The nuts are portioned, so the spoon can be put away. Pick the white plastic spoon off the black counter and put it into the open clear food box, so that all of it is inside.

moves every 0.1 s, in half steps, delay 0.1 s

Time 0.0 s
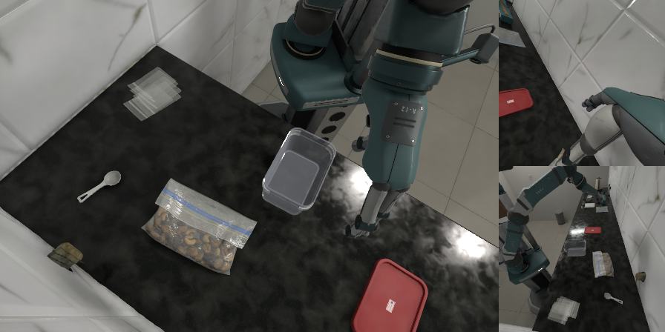C564 R543588286501600500485500401096t515488623i521606624m504606625e554579393

hold
Rm500498500
Ri498500500m500481499
Ri496500500m500456485
Ri495500500m501445462
Rm502460457
Ri498500500m502483470
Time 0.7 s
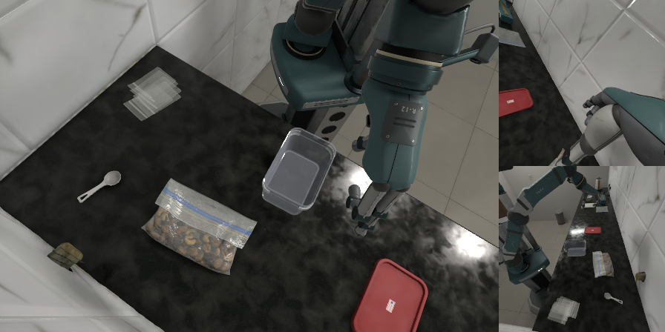C564 R543588286501600500485500401076t515488623i517605624m505552599e554579393

hold
Rm500499493
Rt500501500i500499500m500500495
R490506504499500502500t500503501i500497501
R476518510498498504500t500510503i500491503m500500497
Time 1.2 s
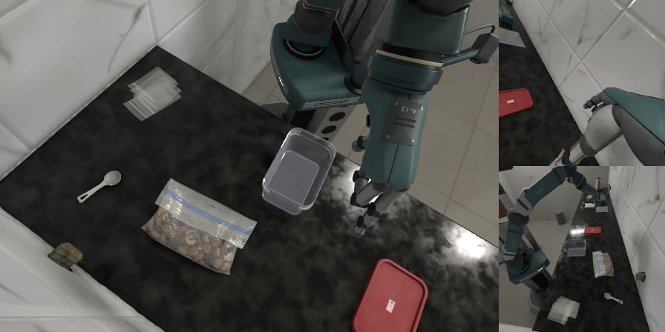C564 R543589286501600500485500401070t515489623i516604624m506544575e554579393

R456534518499498508500t500508502i500493502
R435548525497498512500t500502500i500498500m500500501
R421558528498496514500t500499500i499500500m500500501
R415562532498496516500t500504501i500495501m500500499
R413564533498498516500t500502500i500497500m500500499
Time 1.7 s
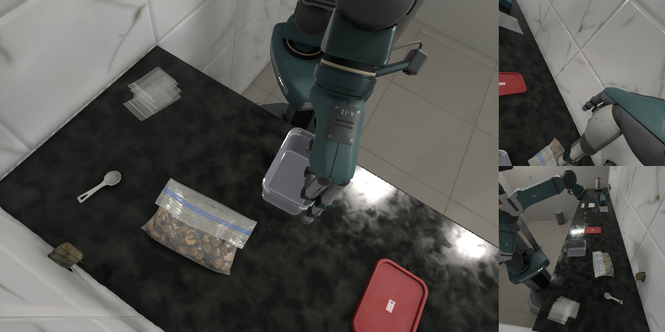C564 R528600291491600498488497401062t515494625i515598626m506544574e552573404

R412566535499498517500t500511501i500490501m500500498
R411566532499498517500t500500499i500501499m500500501
R411566532499498517500i500503499
R411564532501498518500t500502500i500497500m500500501
R410566534501498518500t500502499i500498499m500500501
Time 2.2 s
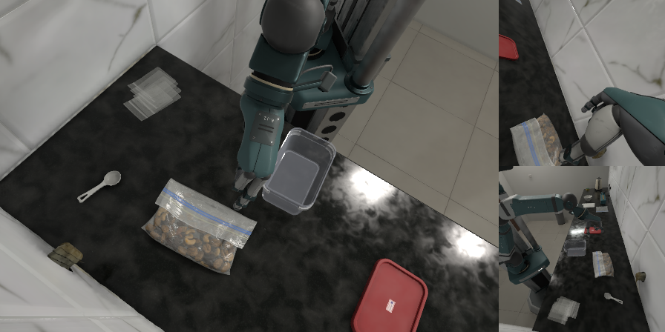C564 R506617300477597497490495401055t515499625i515594626m506544574e550569412

R411566532501498518500i500498499
R410566534503498519500t500501499i500499499
R410566534503498519500t500502500
R410566534503498519500t500508500i500492500m500500499
R411566532503498519500t500505500i500496500m500500499
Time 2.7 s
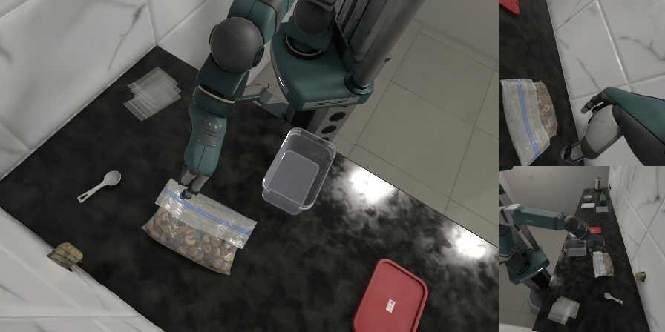C564 R483634308462592498493495400048t515503624i515589625m506544574e545569414

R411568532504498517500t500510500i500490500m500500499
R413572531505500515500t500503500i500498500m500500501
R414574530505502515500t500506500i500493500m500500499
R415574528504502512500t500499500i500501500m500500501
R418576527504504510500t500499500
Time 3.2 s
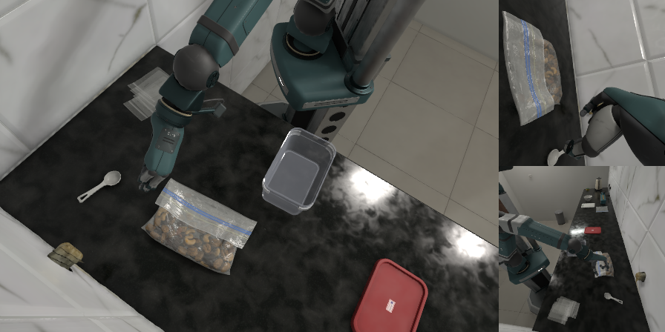C564 R460652315449586502493498400034t515513624i515579625m506544574e537573410

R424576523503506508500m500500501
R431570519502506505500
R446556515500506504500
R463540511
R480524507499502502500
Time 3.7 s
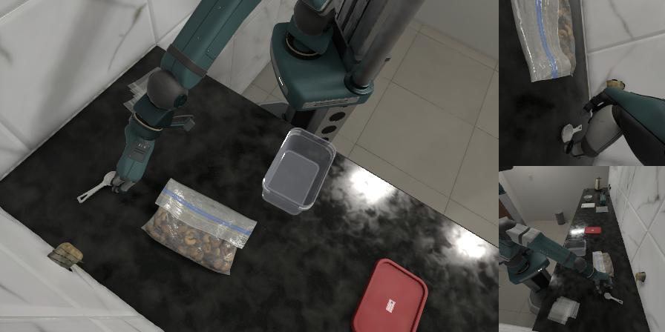C564 R443669320445583506489500401036t515511624i515582625m506544574e526581403

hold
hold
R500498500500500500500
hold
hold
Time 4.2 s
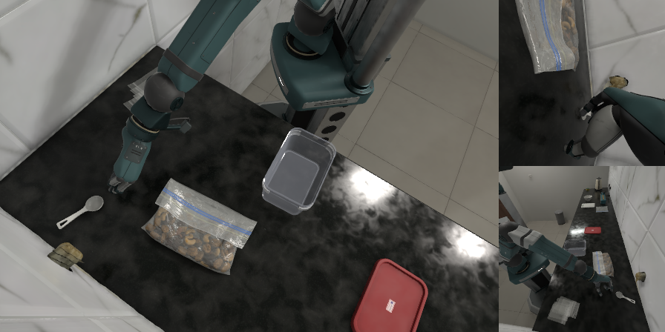C564 R442671321445583507488500401036t515511624i515582625m506544574e524582402

R497492492
R491484479
R484486459500498500500
R479494446500496500500
R479504446
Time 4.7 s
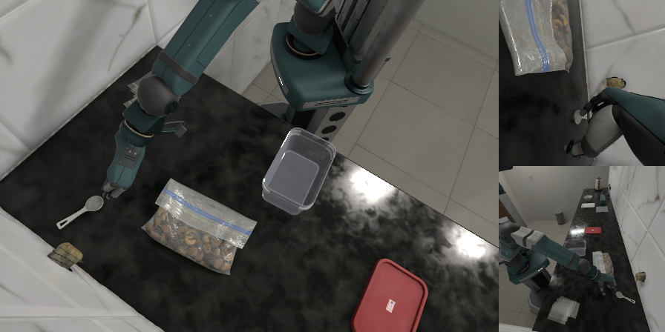C564 R439669315445583506489500401036t515511624i515582625m506544574e523584400

R484510459500498500500
R492510477
hold
hold
hold
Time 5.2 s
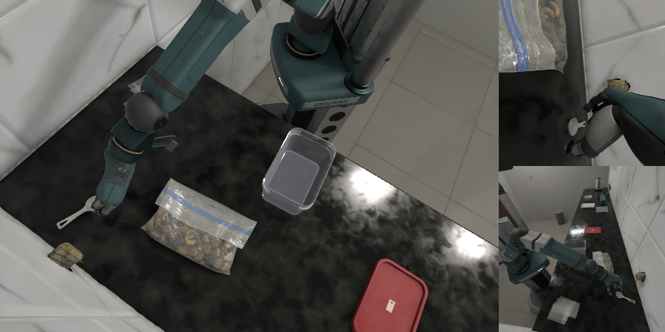C564 R436671308445583505491500400036t515511624i515582625m506544574e519590395

hold
R501500498t500502500i500498500
R497502497t500504500i500496500m500500498
R496506494t500501500i500499500m500500499
R494508493t500504500i500497500m500500499
R494506493t500499500i499500500m500500501
R496506494t500503500i500497500m500500499
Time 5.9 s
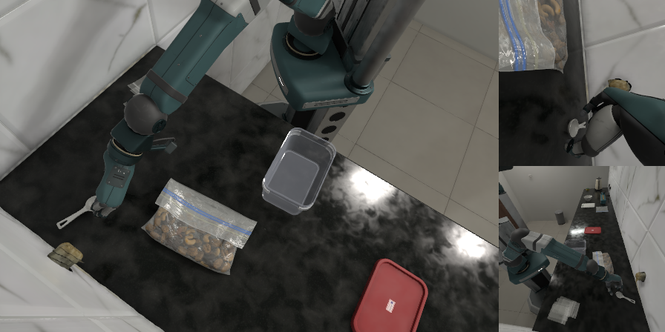C564 R436672307445583505491500400033t515514624i515579625m506544573e518592394

R495508496t500503500m500500501
R495508496499500502500i501497500m500500499
R494506498t499500500i500499500m500500501
R494506498t500503500i500497500m500500499
R496506500t500501500i499500500m500500501
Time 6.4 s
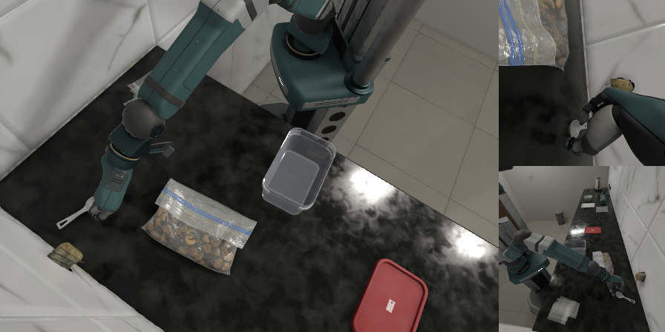C564 R434674306444583505491500400028t515517625i516576625m506544573e517593393

R496508500
R496506500i500501500
R496506500
R496506500
R496506500
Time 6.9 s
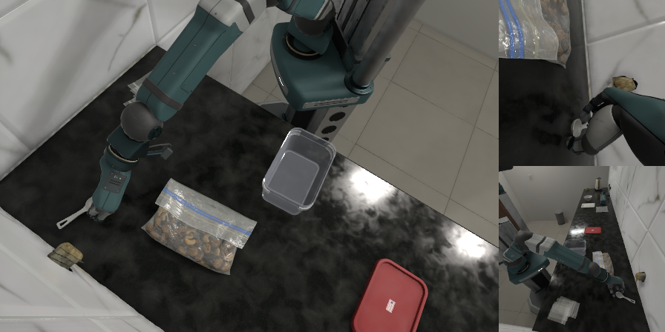C564 R433675305444583505490500400027t515518625i515576625m506543574e516595392

R496506500500502500500
R495506502
R495506502
R502500501500500500500
hold
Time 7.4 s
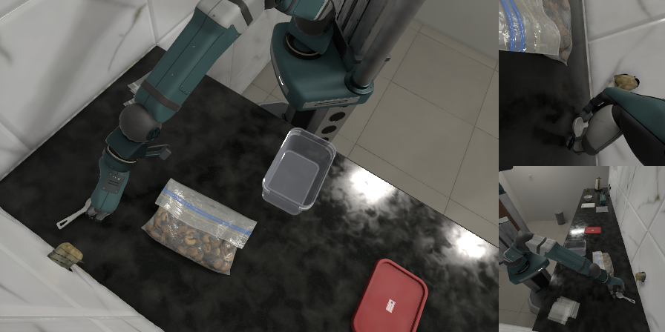C564 R432676306444583505490500401026t515518624i515576625m506543574e515596392

hold
R501500498t501499500
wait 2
R500498500
R500496500t501505500i500495500
hold
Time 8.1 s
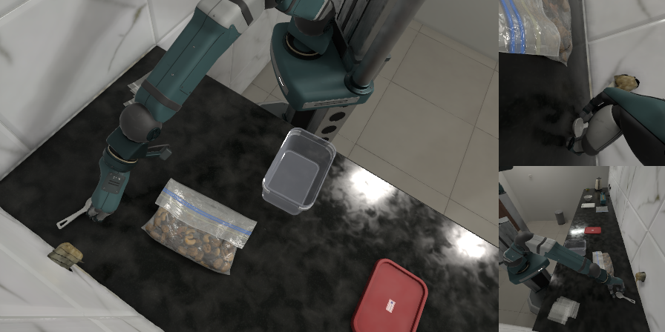C564 R432676306444583505490500401027t515517624i515576625m506543574e516595392

Rt500505500i500495500
Rt500504500i500495500
Rt500504500i500495500
Rt500501500i500499500
R500498500t500503499i500498499m500500498
R502494501m500500497
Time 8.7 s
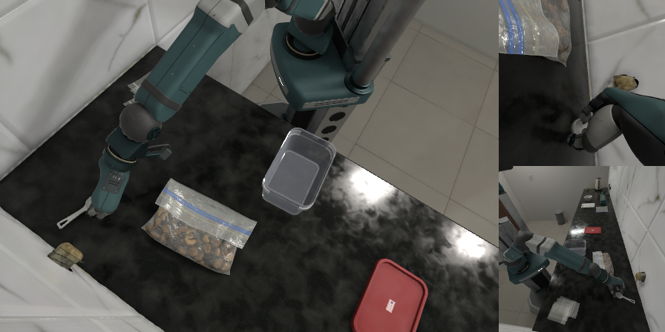C564 R432676305444583505490500401019t516523625i515570626m506543574e516595392

R502486501t500505499i500495499m500500497
R504474502m500500497
R504464500t500504500
R506460500
R504460500500500500500
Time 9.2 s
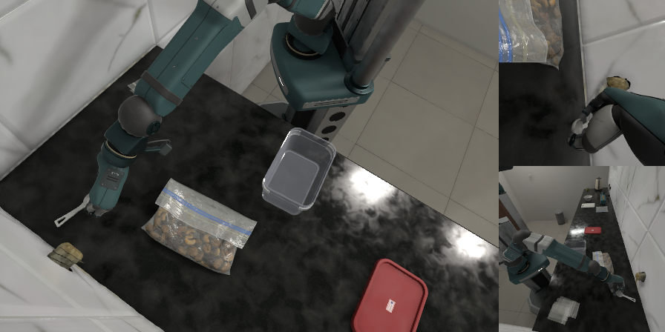C564 R433670305444583505490500400018t515523624i515569625m506544570e517593393

R504468500
R503476499
hold
R500496500
hold
